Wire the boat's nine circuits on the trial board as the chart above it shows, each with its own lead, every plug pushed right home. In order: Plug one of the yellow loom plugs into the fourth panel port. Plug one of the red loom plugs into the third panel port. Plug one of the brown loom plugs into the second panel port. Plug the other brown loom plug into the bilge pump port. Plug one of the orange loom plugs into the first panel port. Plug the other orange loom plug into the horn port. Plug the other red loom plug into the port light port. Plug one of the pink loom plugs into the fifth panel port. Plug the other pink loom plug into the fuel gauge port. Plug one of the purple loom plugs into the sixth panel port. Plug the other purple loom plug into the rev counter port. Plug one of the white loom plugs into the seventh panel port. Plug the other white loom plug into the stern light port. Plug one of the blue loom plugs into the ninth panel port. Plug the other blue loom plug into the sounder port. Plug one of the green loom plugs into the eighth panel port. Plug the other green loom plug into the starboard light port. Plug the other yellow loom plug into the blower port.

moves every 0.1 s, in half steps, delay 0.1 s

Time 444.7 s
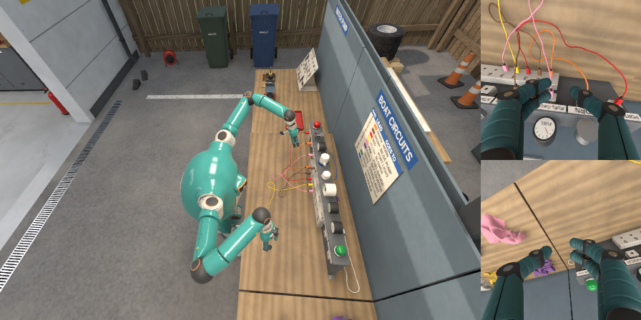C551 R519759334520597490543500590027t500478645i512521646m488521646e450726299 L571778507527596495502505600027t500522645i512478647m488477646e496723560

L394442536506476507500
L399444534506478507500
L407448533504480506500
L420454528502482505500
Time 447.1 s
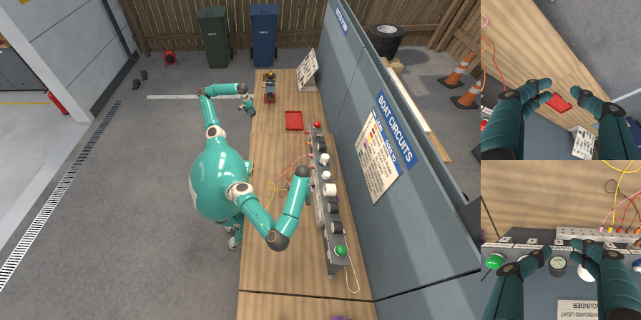C551 R574759397522597502492500600027t500478645i512521646m488521646e535726335 L497760566516597516431500572028t500523645i512478647m488478646e415726577

B513510569
B512509563
B511507557
B509506548
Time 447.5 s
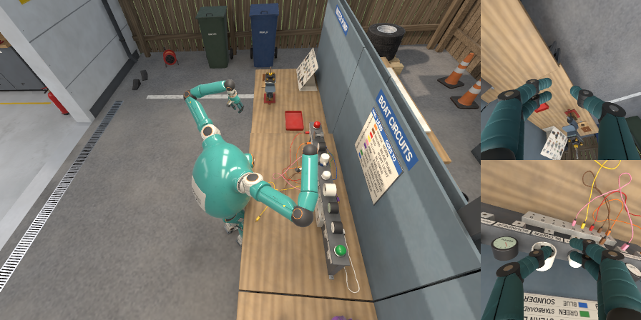C551 R585759428522597506472500596027t500478645i512521646m488521646e558726358 L475760578513597519417500556028t500523645i512478647m488478646e394726572

B508505538
B506503527
B503502517
hold
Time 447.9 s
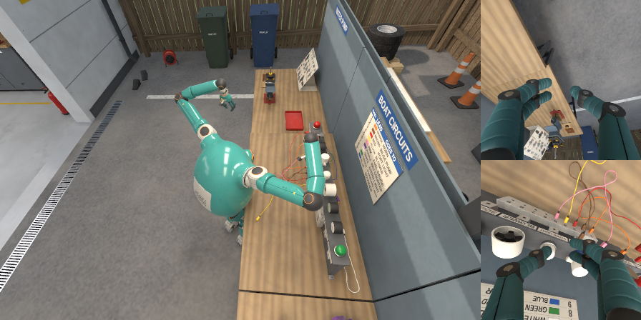C551 R588759445521597508462500593027t500478645i512521646m488521646e568726370 L463760582511597520412500547028t500523645i512478647m488478646e384726568

hold
hold
hold
hold
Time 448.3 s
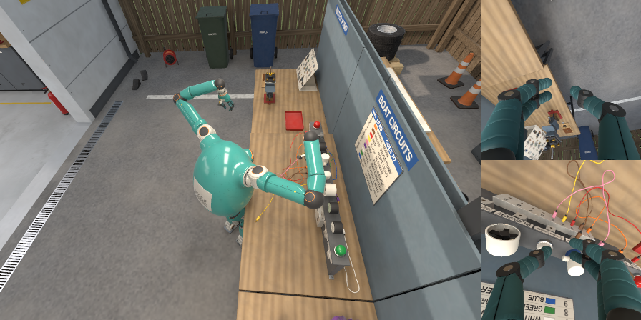C551 R588759445521597509462500592027t500478645i512521646m488521646e568726370 L462760582510597520412500547028t500523645i512478647m488478646e384726568

hold
hold
R515496496504522500500
R533492490506546501500
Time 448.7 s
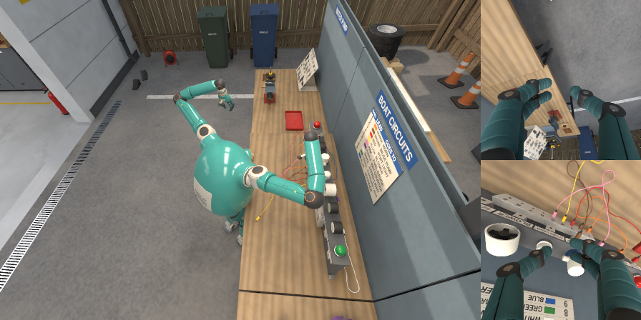C551 R589759445521597509467499595027t500478645i512521646m488521646e568726370 L462760582510597520412500547028t500523645i512478647m488478646e384726568

R546496485509562500500
R555500485511572500500
R558502482512578499500
R560502483511580496500
